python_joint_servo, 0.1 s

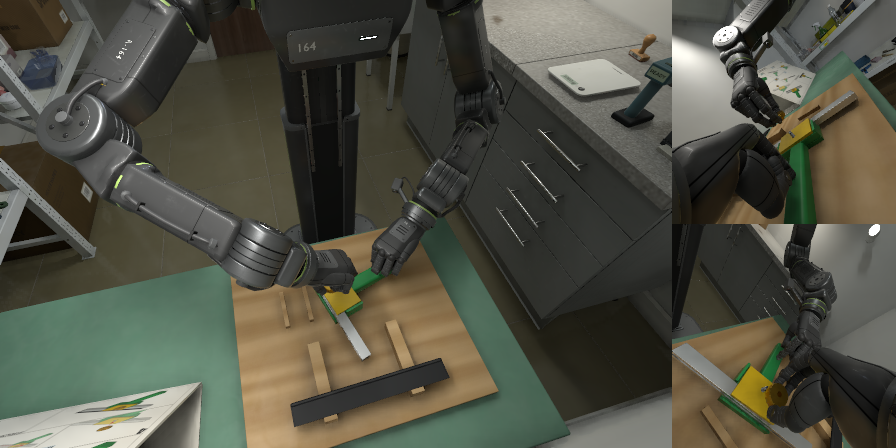R joints 61 44 -79 92 101 -59 -67, 474 -118 84, 6 1 -100, -20 98 0, 20, tips 13 23 104, 21 56 105, 5 54 105, -9 36 47, -18 35 43. L joints 14 24 -43 104 45 -41 -20, 444 -23 41, 19 -32 -93, -48 80 -37, 0, tips 18 -37 68, 15 -37 103, 5 -36 62, -9 -34 56, -19 -33 51. Torso joints 821. Base. Camera 745 -173 613, -60 15 -79, 26 96 -2
right.servo_j([1.058, 0.773, -1.381, 1.602, 1.770, -1.031, -1.177])
right.gripper.move(0.020)
right.move_thumb(0.013, 0.023, 0.104)
right.move_index(0.021, 0.056, 0.105)
right.move_middle(0.005, 0.054, 0.105)
right.move_ring(-0.009, 0.036, 0.047)
right.move_little(-0.018, 0.035, 0.043)
left.servo_j([0.246, 0.419, -0.758, 1.824, 0.781, -0.710, -0.357])
left.gripper.move(0.000)
left.move_thumb(0.018, -0.037, 0.068)
left.move_index(0.015, -0.037, 0.103)
left.move_middle(0.005, -0.036, 0.062)
left.move_ring(-0.009, -0.034, 0.056)
left.move_little(-0.019, -0.033, 0.051)
torso.move(0.821)
base.move(0.000, 0.000, 0.000)

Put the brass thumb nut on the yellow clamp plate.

right.servo_j([1.059, 0.697, -1.398, 1.535, 1.795, -1.107, -1.226])
right.gripper.move(0.005)
right.move_thumb(0.014, 0.039, 0.100)
right.move_index(0.019, 0.047, 0.102)
right.move_middle(0.005, 0.047, 0.102)
right.move_ring(-0.009, 0.036, 0.046)
right.move_little(-0.018, 0.036, 0.043)
left.servo_j([0.245, 0.416, -0.768, 1.791, 0.782, -0.699, -0.373])
left.move_thumb(0.019, -0.037, 0.067)
left.move_index(0.017, -0.028, 0.098)
left.move_middle(0.006, -0.036, 0.062)
left.move_little(-0.018, -0.033, 0.051)
torso.move(0.820)
